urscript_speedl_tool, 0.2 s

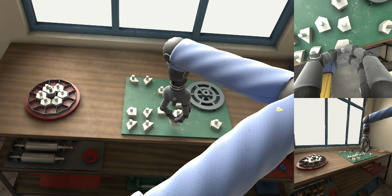R 188 879 691, 11 99 -3, 95 -11 -30, 4, tips 0 -16 176, 15 13 178, -15 8 177. Base. Camera 986, 6 74 67, 100 -7 0

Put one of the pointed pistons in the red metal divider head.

speedl(in_tool([-0.021, -0.263, -0.075, -0.01, -0.04, 0.15]), a=5)
rq_move(255)
set_thumb([0.000, 0.015, -0.005])
set_index([0.000, -0.005, 0.000])
set_middle([0.000, -0.008, -0.004])
set_base([0.000, 0.000, 0.00])
